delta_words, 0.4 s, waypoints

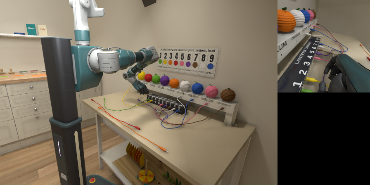R 68 358 1141, 45 88 13, 51 -14 -85, 10, tips 17 29 107, 17 65 108, 6 43 74, -10 40 66, -22 41 58. Base. Camera 442, 1 29 96, 100 -2 0

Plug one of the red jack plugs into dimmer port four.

R left 19 near 87 tipaway 1 cw 17 tipleft 1 open 4t500498500i500503500m500500500r500500500l501499501 B500500500
